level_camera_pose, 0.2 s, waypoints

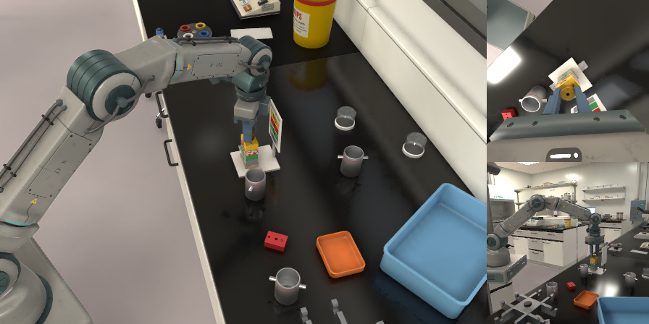R 10 828 894, -1 100 0, 29 0 96, 27. Camera 937, 0 72 69, 100 1 0
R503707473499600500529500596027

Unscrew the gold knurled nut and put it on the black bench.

R502707474499600501434498575000
